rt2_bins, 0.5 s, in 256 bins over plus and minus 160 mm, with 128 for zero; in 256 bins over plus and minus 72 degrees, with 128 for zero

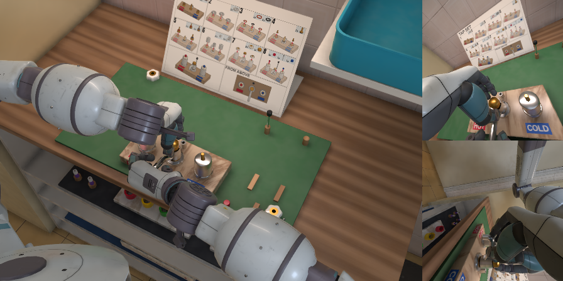R 525 285 108, 56 53 -64, -54 82 20, 22, tips 22 37 153, 30 79 155, 6 80 154. L 599 319 113, 0 -1 -100, -74 -67 0, 36, tips 22 -29 153, 33 -86 155, 9 -86 154. Base. Camera 236 -276 1043, 38 46 -80, 76 -65 -1

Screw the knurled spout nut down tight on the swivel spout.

0 128 128 128 128 128 128 209 128 128 128 128 128 128 128 128 128 128 127 128 128 128 127 219 128 119 128 128 135 128 128 135 128 128 128 128
